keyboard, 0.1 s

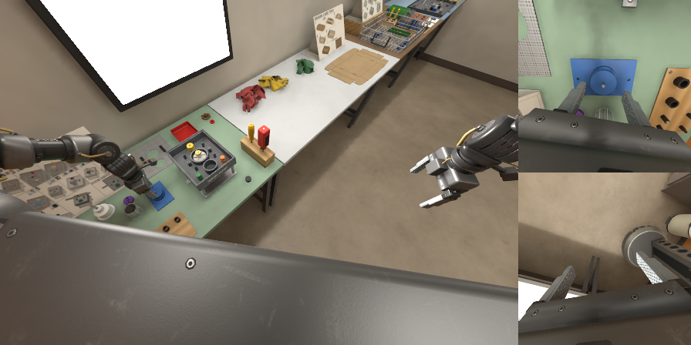R 489 468 233, 0 100 0, -21 0 -98, 110. L -485 706 334, 0 100 0, 56 0 -83, 66. Base. Camera 1595, 0 86 52, 100 0 0

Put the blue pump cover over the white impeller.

L> f10 w1
